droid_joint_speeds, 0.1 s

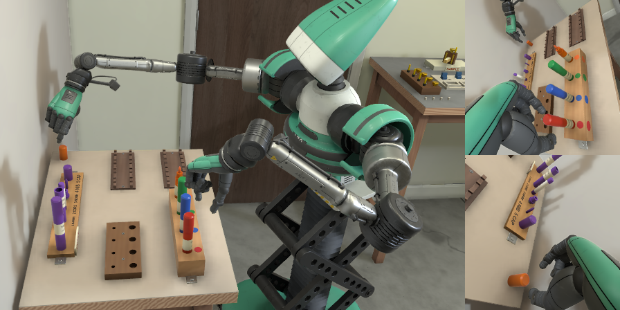R joints 93 44 -69 46 101 -67 -68, 700 -369 75, 26 -14 -96, 53 85 2, 21, tips 15 22 124, 15 72 126, 7 43 74, -10 40 66, -22 39 60. L joints 89 57 -53 95 104 -85 -40, 525 208 186, 17 4 -98, -23 97 0, 21, tips 15 -21 125, 15 -71 126, 7 -44 74, -10 -40 66, -21 -39 60. Torso joints 221. Base. Camera 956 1001 843, -45 -73 -51, -88 47 9

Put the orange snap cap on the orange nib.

[-0.15, 0.11, 0.02, 0.22, -0.05, 0.23, 0.00, 0.78, 0.000, 0.000, 0.000, 0.000, 0.000, 0.000, 0.000, 0.000, 0.000, 0.000, 0.000, 0.000, 0.000, 0.000, 0.000, 0.00, 0.00, 0.00, 0.00, 0.00, 0.00, 0.00, 0.78, 0.000, 0.000, 0.000, 0.000, 0.000, 0.000, 0.000, 0.000, 0.000, 0.000, 0.000, 0.000, 0.000, 0.000, 0.000, 0.000, 0.000, 0.000, 0.00]
